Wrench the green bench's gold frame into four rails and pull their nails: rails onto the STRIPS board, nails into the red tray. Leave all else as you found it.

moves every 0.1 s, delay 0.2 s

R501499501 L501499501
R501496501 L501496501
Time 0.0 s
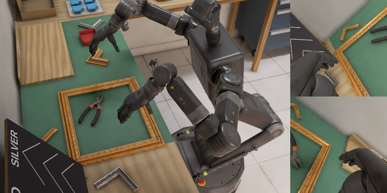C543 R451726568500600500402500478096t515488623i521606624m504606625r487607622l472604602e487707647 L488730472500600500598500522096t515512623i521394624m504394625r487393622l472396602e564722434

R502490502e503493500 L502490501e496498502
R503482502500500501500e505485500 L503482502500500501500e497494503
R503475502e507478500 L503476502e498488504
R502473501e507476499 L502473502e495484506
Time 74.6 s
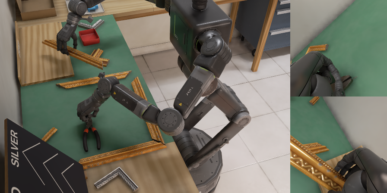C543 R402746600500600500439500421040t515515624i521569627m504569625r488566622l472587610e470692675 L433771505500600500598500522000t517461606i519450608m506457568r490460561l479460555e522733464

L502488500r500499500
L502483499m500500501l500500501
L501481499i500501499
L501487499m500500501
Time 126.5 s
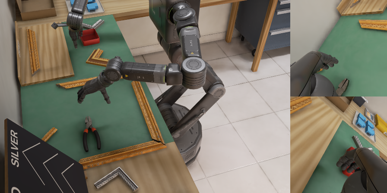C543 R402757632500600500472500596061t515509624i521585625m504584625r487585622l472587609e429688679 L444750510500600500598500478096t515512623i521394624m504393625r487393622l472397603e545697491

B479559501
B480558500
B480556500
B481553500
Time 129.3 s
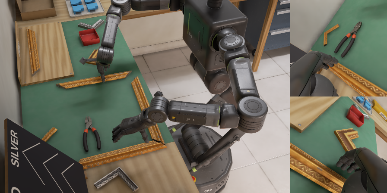C543 R442770577500600500473500596061t515509624i521585625m504584625r487585622l472587609e468693623 L484750458500600500598500479096t515512623i521394624m504393625r487393622l472397603e584697440

hold
hold
R501500501t500503500i500497500m500497500r500497500l500496500
Rt500505500i500495500m500495500r500495500l500494500
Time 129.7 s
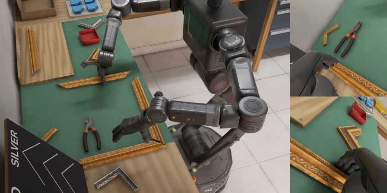C543 R442773577500600500473500596061t515509624i521585625m504584625r487585622l472587609e468695622 L484750458500600500598500479096t515512623i521394624m504393625r487393622l472397603e584697440

Rt500505500i500495500r500495500l500494500
Rt500505500i500495500m500495500r500495500l500494500
Rt500504500i500495500m500495500r500495500l500494500
Rt500504500i500495500r500495500l500494500
Rt500504500i500495500m500496500r500494500l500494500
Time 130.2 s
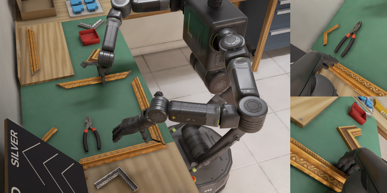C543 R442773577500600500473500596051t515513624i521580625m504579625r487579622l472579609e468695622 L484750458500600500598500479096t515512623i521394624m504393625r487393622l472397603e584697440

Rt500504500i500495500m500496500r500494500l500494500
Rt501500500i500495500m500496500r500499500l501495500
Ri500495500m500501500l501495500
Ri500495500l500495500
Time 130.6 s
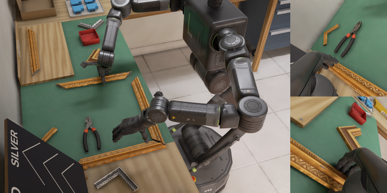C543 R442773577500600500473500596044t515516624i521575625m504574625r487573622l472571609e468695622 L484750458500600500598500479096t515512623i521394624m504393625r487393622l472397603e584697440

Rt500502500i500499500m499500500r500499499l500501500
Rt501517497i500492498m500495499r500497499l500504500
Rt502532492i500485496m500491498r501496499
Rt503540487i500479494m500489497r501495499
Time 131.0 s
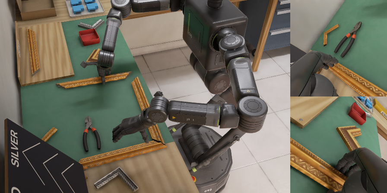C543 R442773578500600500473500596045t515514624i521574626m504575625r487573622l472566609e468695622 L484750459500600500598500479096t515512623i521394624m504393625r487393622l472397603e584697440

Rm500489497r501494499
Rt503539487i499477493m500487496r500494499l500498500
Ri499477494
Rl500499500
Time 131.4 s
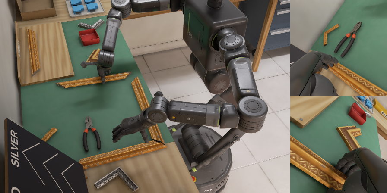C543 R442773577500600500473500596040t516518624i521573625m504573625r488573621l472570609e468695622 L484750458500600500598500479096t515512623i521394624m504393625r487393622l472397603e584697440

hold
hold
R501493501 L474504506500494503500
R501485501 L447510511500488505500
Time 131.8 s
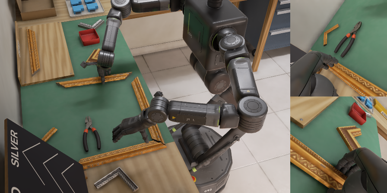C543 R442773577500600500473500596040t516518624i520573625m503573625r487572621l472569609e468695622 L484750458500600500598500479096t515512623i521394624m504393625r487393622l472397603e584697440

R499473501 L433513514500485506500
R498465502500499500500t501539487m501488497 L433513514499485507500
R497463501502492501500 L433512514499484508500
R497467500504483503500e501474504 L434512514500484508500
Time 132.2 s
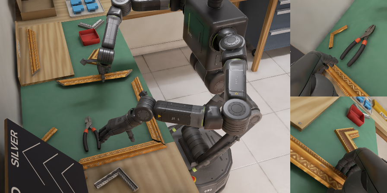C543 R442768577500600500473500596040t517518624i520573625m503572625r487572621l472569609e468692623 L466754462495600500600505492096t515512623i521394624m504393625r487393622l472397603e569702442

R494472499506474505500 L435512514500485508500e441517530
R492475498507469505500 L438512514499486507500e445514534
R491478499507467505500 L461506509499491505500
R491478499507466506500 L486502505499496502500
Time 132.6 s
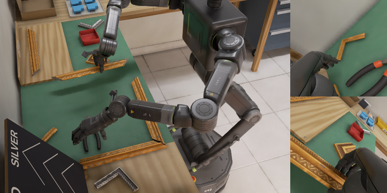C543 R440754577496600505452494588040t516518624i520573625m504572625r487572621l472569609e468682625 L438760467485599498598515514096t515512623i521394624m504393625r487393622l472397603e546710452

R493477498507466506500
R494477497507467506500e505479518
R493478496507467506500t500539486m501488496e506480520
R492479495508467507500e507481520
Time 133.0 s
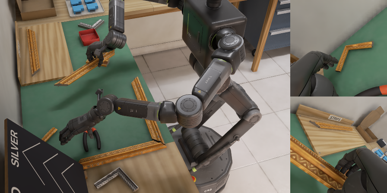C543 R435745576484598511417481553040t516518624i520573625m504572625r487572621l472569609e470673631 L428761469482598496596519522096t515512623i521394624m504393625r487393622l472397603e537712458

R494481494509470509500e506486516
R495481492509474514500e505488509 L500498501
R497482491509479519500
R499485490510482523500e498505498
